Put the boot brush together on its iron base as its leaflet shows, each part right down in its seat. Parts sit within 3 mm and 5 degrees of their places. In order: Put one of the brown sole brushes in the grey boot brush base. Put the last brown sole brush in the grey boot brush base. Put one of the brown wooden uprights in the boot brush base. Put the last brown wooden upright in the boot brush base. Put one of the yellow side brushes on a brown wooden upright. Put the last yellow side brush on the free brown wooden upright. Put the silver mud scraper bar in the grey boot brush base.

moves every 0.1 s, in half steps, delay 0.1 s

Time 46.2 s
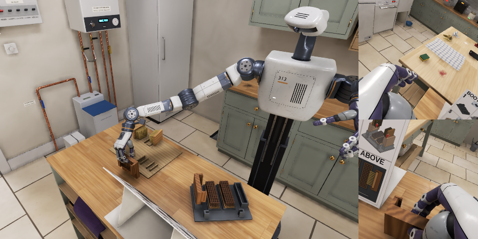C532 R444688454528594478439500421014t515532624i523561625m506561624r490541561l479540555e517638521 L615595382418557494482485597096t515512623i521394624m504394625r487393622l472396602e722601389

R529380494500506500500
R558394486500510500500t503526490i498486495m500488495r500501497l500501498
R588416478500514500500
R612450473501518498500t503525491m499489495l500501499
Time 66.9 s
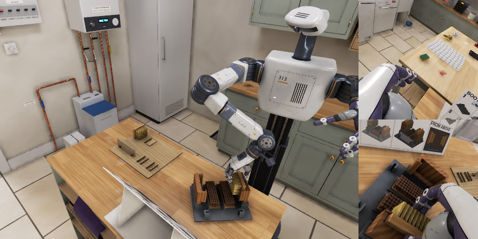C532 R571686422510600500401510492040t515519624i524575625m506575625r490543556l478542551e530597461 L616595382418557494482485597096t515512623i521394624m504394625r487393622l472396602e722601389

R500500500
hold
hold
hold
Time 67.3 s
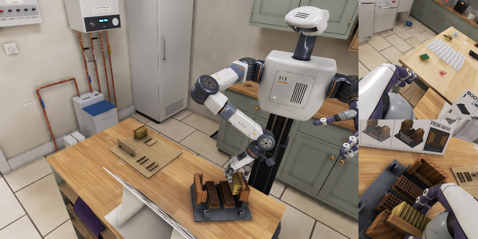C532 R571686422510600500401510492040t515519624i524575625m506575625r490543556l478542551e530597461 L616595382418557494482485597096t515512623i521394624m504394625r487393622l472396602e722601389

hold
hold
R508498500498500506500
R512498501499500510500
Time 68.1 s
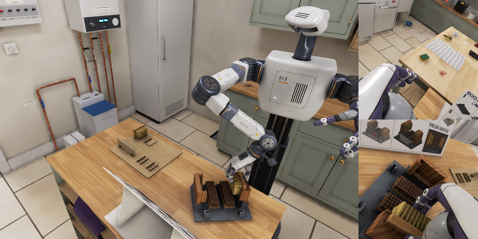C532 R572686422508600499401508492040t515519624i524575625m506575625r490543556l478542551e531597460 L616595382418557494482485597096t515512623i521394624m504394625r487393622l472396602e722601389

hold
hold
hold
Rt500511498i500494499m500494498
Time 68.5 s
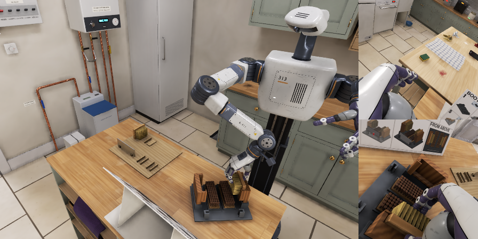C532 R572686422509600499401509492040t515519624i524575625m506575625r490543556l478542551e530597461 L616595382418557494482485597096t515512623i521394624m504394625r487393622l472396602e722601389

R500498500t501500500i500499500m500499500
Rt500498500i500502500m500502500
R500492500t500496500i500504500m500504500
R500474500t500490500i500511500m500511500r500499502l500499501
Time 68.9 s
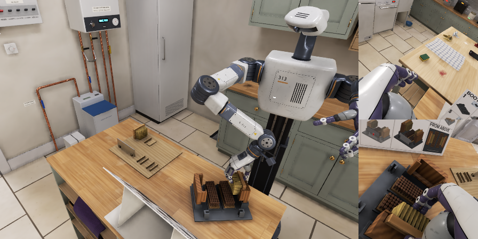C532 R572685422509600499401509492046t516517624i524578625m506577625r490543556l478542551e530597461 L616595382418557494482485597096t515512623i521394624m504394625r487393622l472396602e722601389

R497454503t500487500i500513500m500513500r500500504l500500503
R480438519t500490500i500509500m500509500r500499504l500499503e478456525
R457434539500502500500t499496500i500503500m500503500r500497504l501498506e461448547
R429458562499506502500r500497504
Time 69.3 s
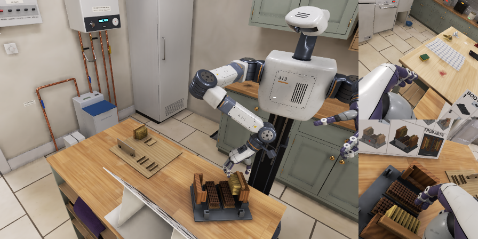C532 R569675425509600499401509492069t515505624i524589625m506589625r490542560l478541554e528592463 L616595382418557494482485597096t515512623i521394624m504394625r487393622l472396602e722601389

R411490582497510503500r500499503l500500503
R402508592494514507500r500500502l500500502
R402510592489518509500r500500502e438520619
R404510591488522511500r500500502e447524624
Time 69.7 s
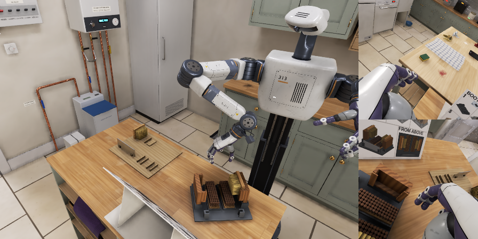C532 R551673441505600495400505500068t515505624i524589626m506588625r490540563l478540558e515588481 L616595382418557494482485597096t515512623i521394624m504394625r487393622l472396602e722601389

R404512592490524514500r500500502l501500501e453538636
R406510591491522516500e468546643 Le498498499
R404510592493522517500r500500501e480538646
R402510590494524515500e495530643
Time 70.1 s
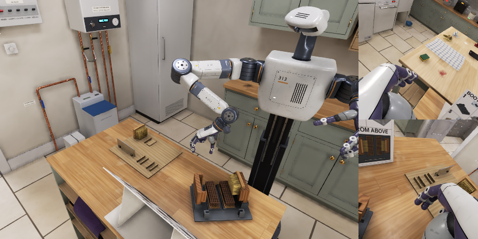C532 R529675461493599487402496517068t515505624i524589626m506588625r490540566l479539560e504596516 L616595382418557494482485597096t515512623i521394624m504394625r487393622l472396602e722601389

R402512590496524513500
R402510590499524512500
R405510589500522508500
R403510588500522506500
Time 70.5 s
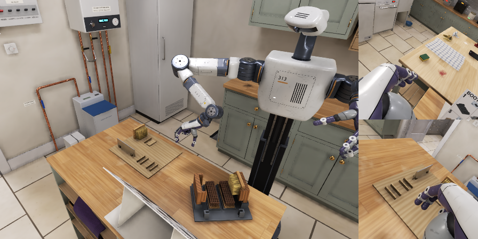C532 R509677479484598487406489533068t515505624i524589626m506588625r490540566l479539560e507598543 L616595382418557494482485597096t515512623i521394624m504394625r487393622l472396602e722601389

R402510590498522506500
R400510589497524503500
R403510588495522503500
R400510589493522502500
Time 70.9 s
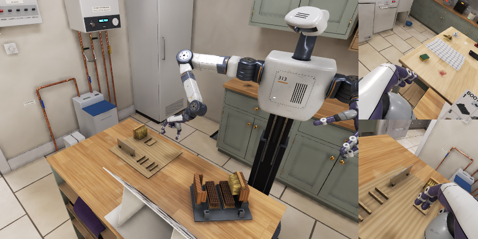C532 R491679495480597489412488546068t515505624i524589626m506588625r490540566l479539560e513597559 L616595382418557494482485597096t515512623i521394624m504394625r487393622l472396602e722601389

R402508590493522504500
R402508590492522506500
R402510590494520507500
R403510588496518507500
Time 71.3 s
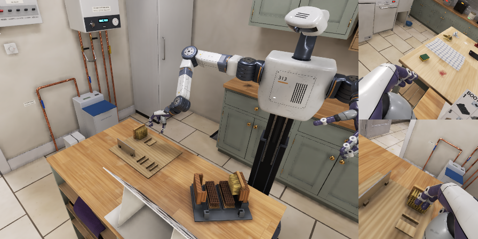C532 R469681516475596487421488560068t515505624i524589626m506588625r490540566l479539560e522594573 L616595382418557494482485597096t515512623i521394624m504394625r487393622l472396602e722601389

R403510588496516507500
R411512582498510506500e509502511
R420514572499506504500e503506505 Le498506499
R446524549
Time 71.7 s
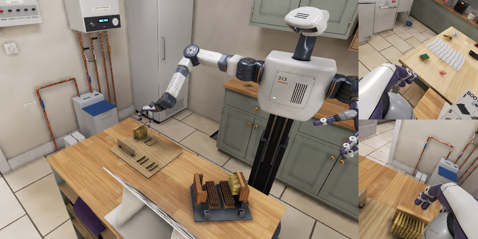C532 R450684533471595487427487567068t515505624i524589626m506588625r490540566l479539560e524595576 L616595382418557494482485597096t515512623i521394624m504394625r487393622l472396602e722602389

R472532525
R491528508
hold
hold
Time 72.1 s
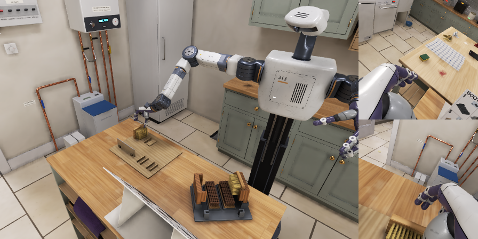C532 R446689536471595487427487567068t515505624i524589626m506588625r490540566l479539560e522595574 L616595382418557494482485597096t515512623i521394624m504394625r487393622l472396602e721602389

hold
hold
R499514498
R499530498
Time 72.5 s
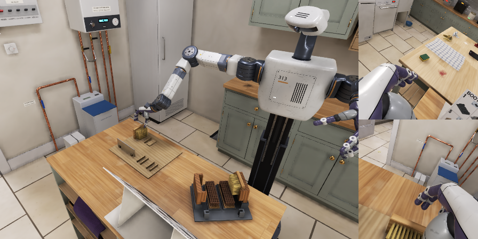C532 R446689536470595487427486567068t515505624i524589626m506588625r490540566l479539560e521595573 L616595382418557494482485597096t515512623i521394624m504394625r487393622l472396602e721602389

R499540498500502500500
R498540499
R498536499
R500528500
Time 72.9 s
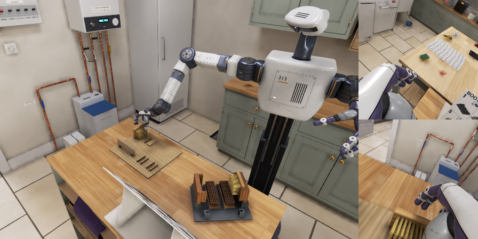C532 R446696535470595487428486568068t515505624i524589626m506588625r490540566l479539560e518596568 L616595382418557494482485597096t515512623i521394624m504394625r487393622l472396602e721602389

R500516500
hold
hold
hold
Rt500513500i500489500m500488500
